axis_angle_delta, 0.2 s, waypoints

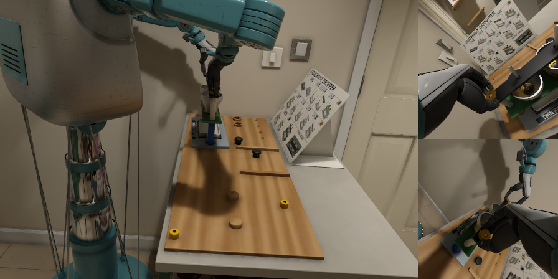R 389 -195 226, 0 0 -100, 55 84 0, 24, tips 14 26 124, 22 65 126, 4 64 125. L 562 -17 227, 0 0 -100, -73 68 0, 24, tips 17 -25 124, 21 -66 126, 3 -63 125. Base. Camera -442 -932 532, 68 61 -41, 69 -72 7

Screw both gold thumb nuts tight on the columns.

right position: -0.1 -0.1 0.0; rotation: -0.02 0.01 1.00 28.4; gripper: 3.7; thumb: 0.1 -0.4 0.0; index: 0.0 0.8 -0.1; middle: 0.0 0.9 0.0
left position: -0.1 -0.1 0.1; rotation: 0.00 0.00 1.00 25.5; gripper: 3.8; thumb: -0.1 0.7 0.0; index: 0.0 -0.7 0.0; middle: 0.0 -1.0 0.0
base: 0.0 0.0 0.0
